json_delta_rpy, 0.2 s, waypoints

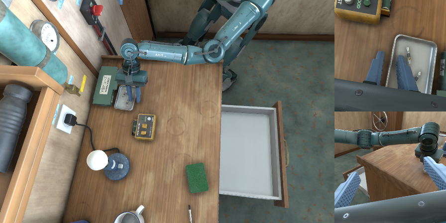R 435 -92 1052, 12 98 -14, 96 -7 28, 110. L 677 180 885, 41 36 -84, 66 -75 0, 22. Camera 728 597 1676, -14 -33 -93, -78 62 -11

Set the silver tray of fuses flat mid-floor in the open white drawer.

{"left": {"position": {"x": 0.2, "y": -0.1, "z": 0.0}}}
